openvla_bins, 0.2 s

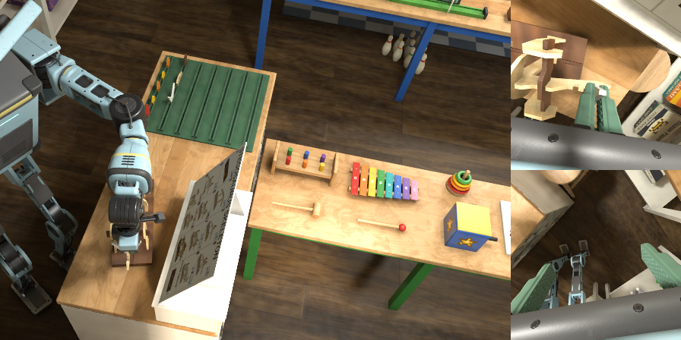R -724 270 1198, -9 58 81, -64 59 -50, 110. L -348 221 1501, -9 57 82, 9 82 -57, 5. Base. Camera 1567, 9 -58 -81

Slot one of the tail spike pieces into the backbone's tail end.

128 128 128 128 128 128 255 126 136 136 129 128 127 0 128 128 128
